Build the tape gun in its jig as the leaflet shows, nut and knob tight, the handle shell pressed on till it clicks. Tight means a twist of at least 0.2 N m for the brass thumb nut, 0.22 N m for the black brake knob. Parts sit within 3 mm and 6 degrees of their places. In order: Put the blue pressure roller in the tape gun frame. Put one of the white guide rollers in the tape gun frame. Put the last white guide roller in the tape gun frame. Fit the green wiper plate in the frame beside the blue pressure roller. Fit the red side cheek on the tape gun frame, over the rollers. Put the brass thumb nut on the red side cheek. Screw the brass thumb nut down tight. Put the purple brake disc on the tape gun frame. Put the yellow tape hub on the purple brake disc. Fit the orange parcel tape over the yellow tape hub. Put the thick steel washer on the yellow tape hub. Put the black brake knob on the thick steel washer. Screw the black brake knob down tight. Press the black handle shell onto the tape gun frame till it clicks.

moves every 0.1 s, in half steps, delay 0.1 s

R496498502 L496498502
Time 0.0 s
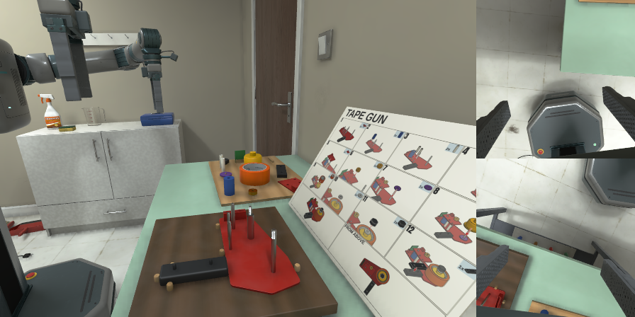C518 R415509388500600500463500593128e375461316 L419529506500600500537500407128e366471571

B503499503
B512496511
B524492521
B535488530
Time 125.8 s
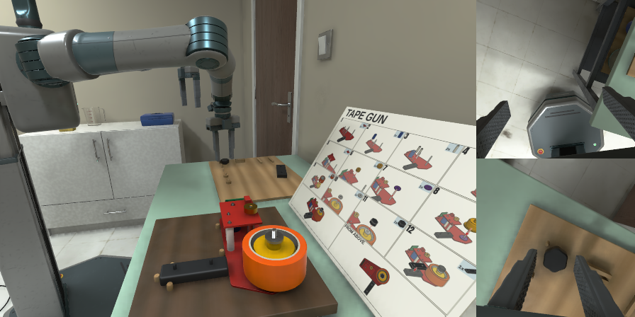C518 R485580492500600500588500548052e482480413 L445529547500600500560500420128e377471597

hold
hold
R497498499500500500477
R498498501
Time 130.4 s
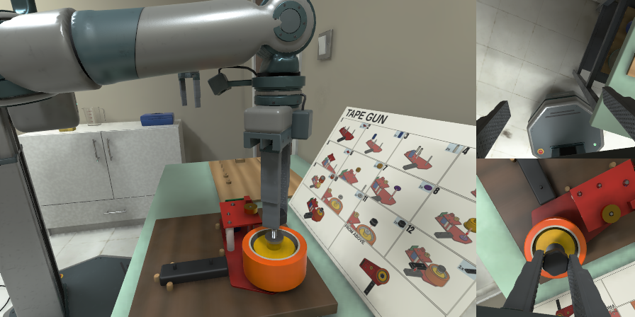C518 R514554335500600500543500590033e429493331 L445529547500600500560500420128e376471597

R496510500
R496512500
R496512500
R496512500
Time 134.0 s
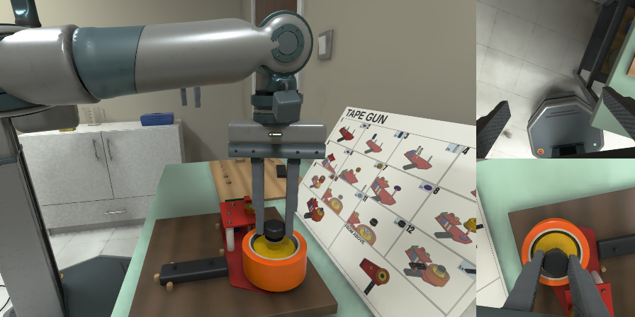C518 R514560335500600500407500537033e428497331 L445529547500600500560500420128e376471597

R498500501500642500500e502508504
R498500501500604500500
hold
hold
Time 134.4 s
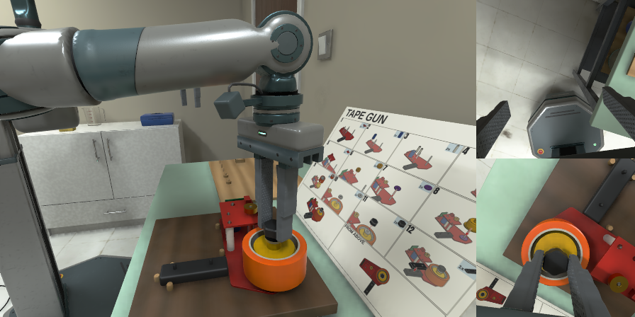C518 R514560335500600500453500589033e428498331 L445529547500600500560500420128e376471597

hold
hold
hold
R498498501
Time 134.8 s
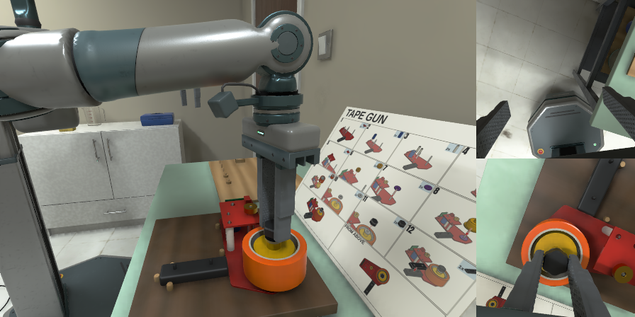C518 R514560335500600500459500591033e428498331 L445529547500600500560500420128e376471597

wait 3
R498498501500500500510
R498498501500500500509
hold
R496496500
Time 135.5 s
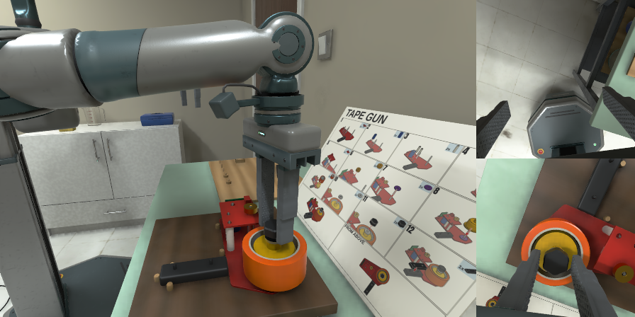C518 R514560335500600500459500591042e429498332 L445529547500600500560500420128e376471597

R496496500500484500500
R496498500500444500500
R496500502501402497500e504496500
R498500501501374497500
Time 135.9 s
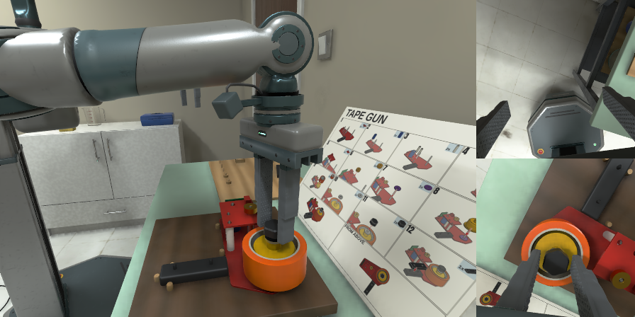C518 R514560335500600500438500578042e428497331 L445529547500600500560500420128e376471597

R498498501499362498500e505498502
R497496499499358498500
R496496502500358500500
R496496502500358500500e504496503
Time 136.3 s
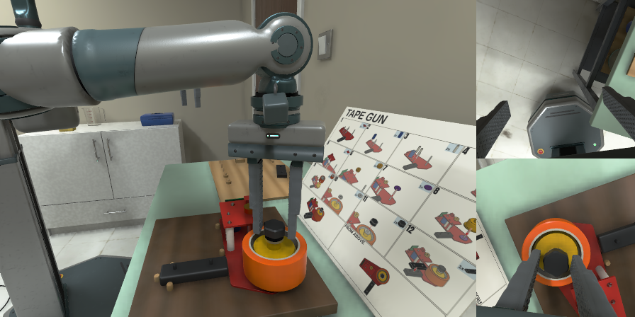C518 R514560335500600501401500511042e428497331 L445529547500600500560500420128e376471597

R498496501499358498500
R497498499499358498500
R497498499499356498500e503494501
R496498500500356500500
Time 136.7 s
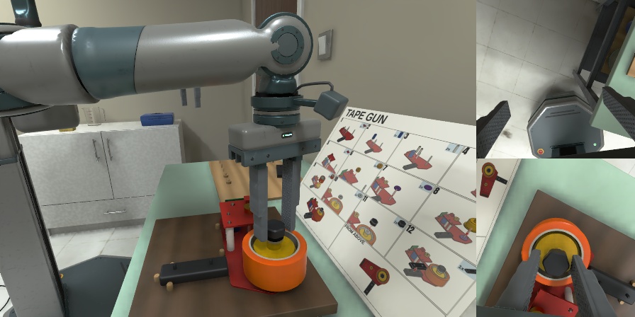C518 R514560335500600500423501437042e428496331 L445529547500600500560500420128e376471597

R496496502500356500500e506500504
R496496502500358500500
R498496501499358498500
R498498501499358498500e505494502
